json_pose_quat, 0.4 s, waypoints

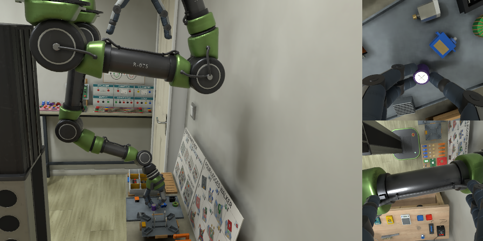R 274 -203 1619, 0 0 -100, 100 0 0, 126, tips 0 -75 146, 12 74 147, -12 74 147. L 388 185 832, 0 0 -100, 86 -52 0, 16, tips 0 17 145, 12 -16 147, -12 -16 146. Base. Camera 235 -981 1625, 20 93 -30, 98 -18 8
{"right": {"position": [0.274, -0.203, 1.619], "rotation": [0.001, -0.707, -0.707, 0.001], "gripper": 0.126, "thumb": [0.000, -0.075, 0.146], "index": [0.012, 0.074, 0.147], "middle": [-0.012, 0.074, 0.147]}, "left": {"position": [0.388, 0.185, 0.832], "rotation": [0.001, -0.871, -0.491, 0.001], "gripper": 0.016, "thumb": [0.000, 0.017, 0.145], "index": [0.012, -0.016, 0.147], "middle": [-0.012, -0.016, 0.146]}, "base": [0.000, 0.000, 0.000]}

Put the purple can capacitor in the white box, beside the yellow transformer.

{"right": {"position": [0.274, -0.202, 1.619], "rotation": [0.000, -0.707, -0.707, 0.000]}, "left": {"position": [0.390, 0.203, 0.867], "rotation": [0.001, -0.891, -0.454, 0.001], "gripper": 0.002, "thumb": [0.000, 0.010, 0.143], "index": [0.012, -0.009, 0.145], "middle": [-0.012, -0.010, 0.144]}}
